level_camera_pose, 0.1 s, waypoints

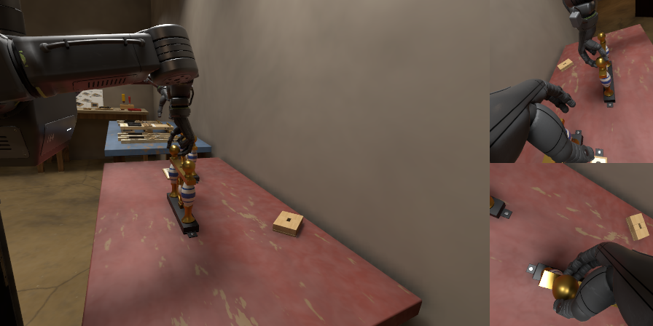R -221 196 822, -53 85 -5, 84 53 9, 29, tips 13 16 104, 20 58 105, 5 58 105, -8 35 47, -18 36 42. L -322 109 1049, -15 96 -25, -85 0 52, 58, tips 12 -4 104, 20 -74 105, 5 -74 105, -8 -34 56, -18 -33 50. Camera 386, 2 27 96, 100 -7 0
R445549455447585495584553509029t500500500i500500500m500500500r500500500l500500500 L420527512485596475415500552058t500500500i500500500m500500500r500500500l500500500

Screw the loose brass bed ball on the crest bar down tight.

R444549455453585524575553460015t505514497i499491498m500492497 L419527512485596475415500552058m499500500r500500498l500501500
